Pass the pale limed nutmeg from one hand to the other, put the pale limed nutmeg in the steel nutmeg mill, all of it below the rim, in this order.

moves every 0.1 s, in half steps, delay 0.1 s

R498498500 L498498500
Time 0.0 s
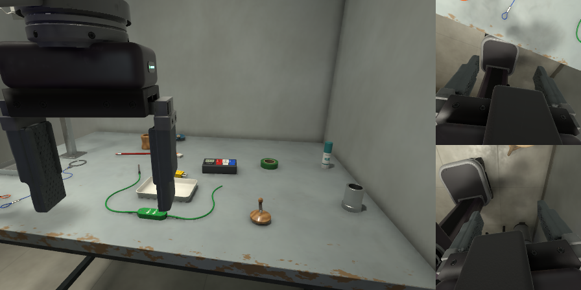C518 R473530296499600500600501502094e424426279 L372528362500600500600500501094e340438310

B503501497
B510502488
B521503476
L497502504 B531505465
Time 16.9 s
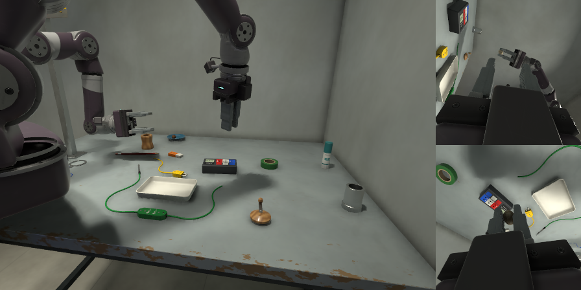C518 R509537399497598520440514421019e464441355 L442542444596488475492402515044e384481457

R608508457486484479500
R610508457486482477500
R609510459486482477500
R609512459486482477500
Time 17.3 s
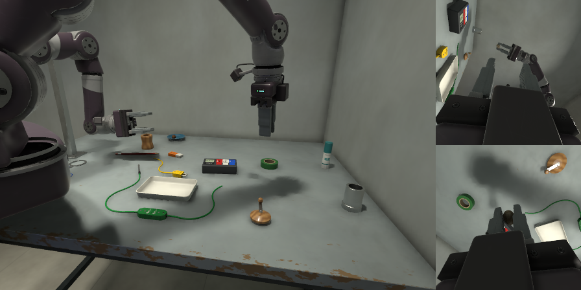C518 R533539390509599510453513413019e474448354 L442542444596488475492402515044e384481457

R611514461486482475500
R610516463485482473500
R606520465485480473500
R604522466483478470500
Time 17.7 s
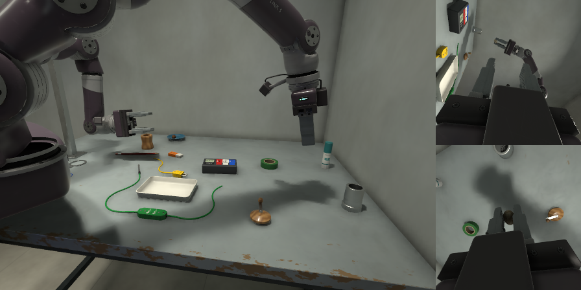C518 R557543382524597503467511406019e484459354 L442542444596488475492402515044e384481457

R593526470483478470500
R577528478483478470500
R558528484486480475500
R538528491491488482500
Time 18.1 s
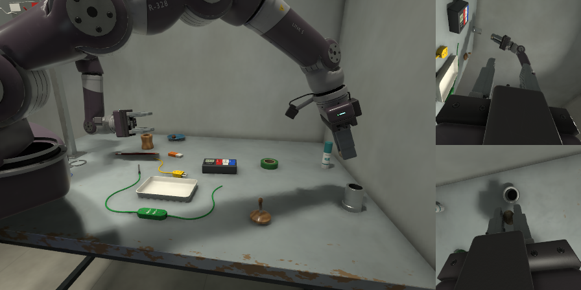C518 R577549375542591497484504401019e492471354 L442542444596488475492402515044e384481457

R521522496494494489500
hold
R498500500
hold
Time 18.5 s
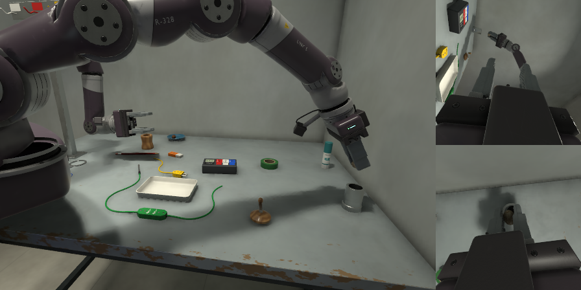C518 R583554374550587495491500400019e494476354 L442542444596488475492402515044e384481457

R498498500
hold
hold
R502516498
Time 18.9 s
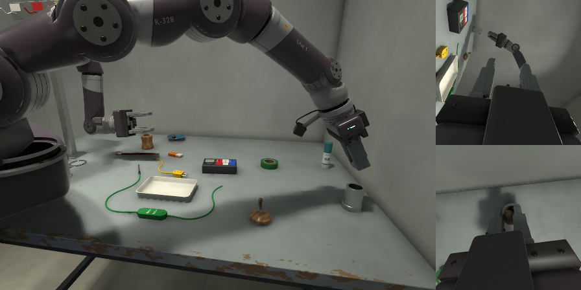C518 R583554374550587495491500400019e494476354 L442542444596488475492402515044e384481457

R505532497
R507538497
R502534498
R500524500
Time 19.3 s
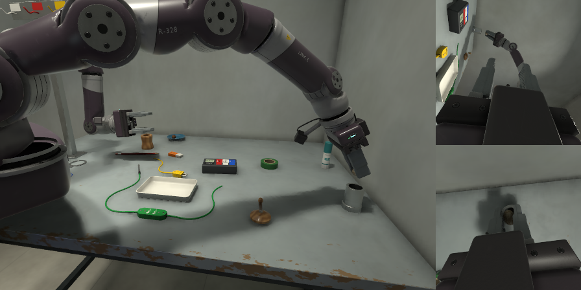C518 R584560374550587495491500400019e496481354 L442542444596488475492402515044e384481457

R498516500
R498514500
R498512500
hold
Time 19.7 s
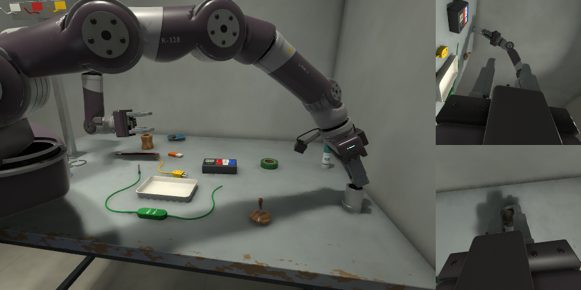C518 R584565374550587495491500400019e497485355 L442542444596488475492402515044e384481457

hold
hold
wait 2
R496496497
hold
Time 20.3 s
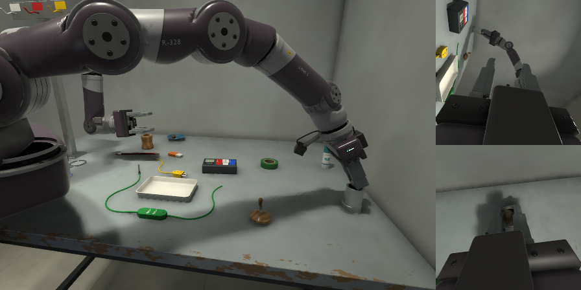C518 R584566374550587495491500400019e497486355 L442542444596488475492402515044e384481457

hold
hold
R498498500500500500516
hold
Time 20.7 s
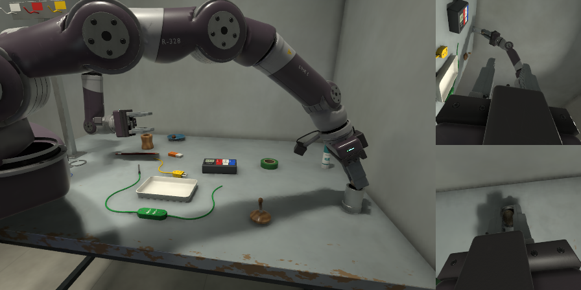C518 R584566374550587495491500400020e497485355 L442542444596488475492402515044e384481457

hold
hold
R496484499
R496464499
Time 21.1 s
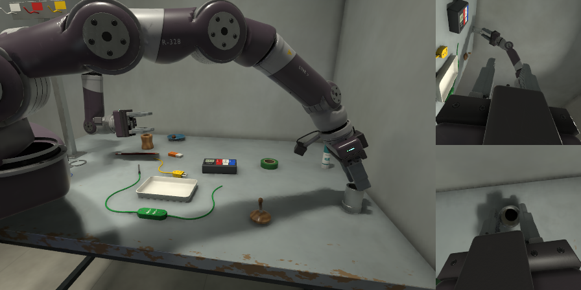C518 R584566374550587495491500400035e497485355 L442542444596488475492402515044e384481457

R493438495
R486418487
R480410478
R471412468
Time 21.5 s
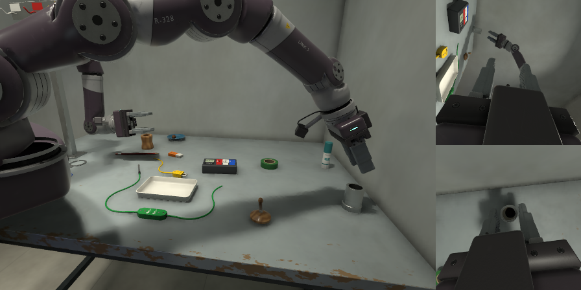C518 R583552372550586495491500400035e494476353 L442542444596488475491402515044e384481457

R468426464
R468446464
R476466473
R488486488
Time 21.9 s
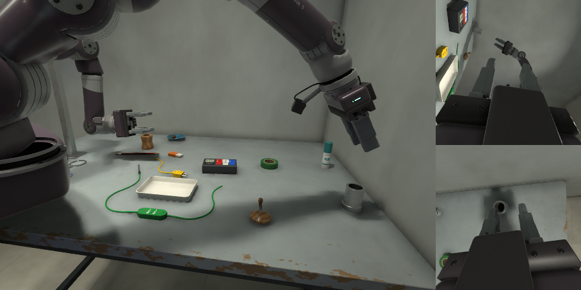C518 R577538365550586496491500400035e488461348 L442542444596488475491402515044e384481457

hold
hold
hold
L496498499
hold
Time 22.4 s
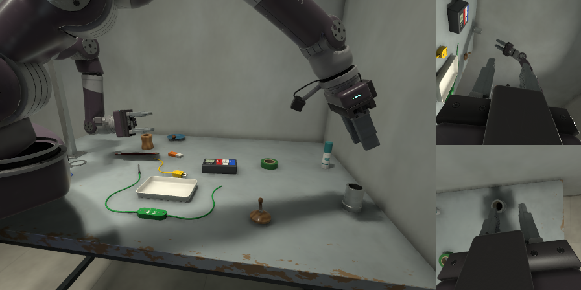C518 R576538364550587495491500400035e487459347 L442542444596488475492402515044e384481457

hold
hold
hold
hold
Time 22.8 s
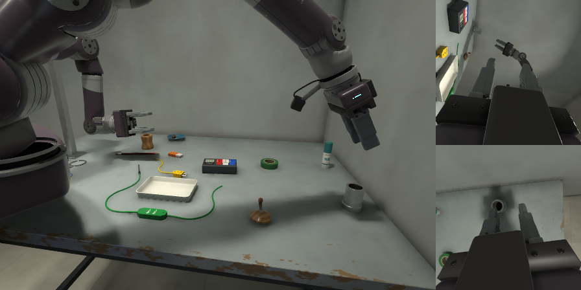C518 R576537364550587495491500400035e487459347 L442542444596488475492402515044e384481457

hold
hold
hold
hold
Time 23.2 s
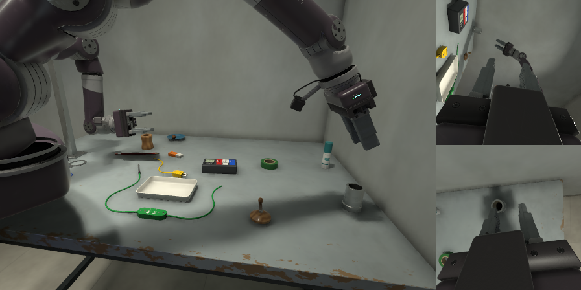C518 R576537364550587495491500400035e487459347 L442542444596488475492402515044e384481457

done
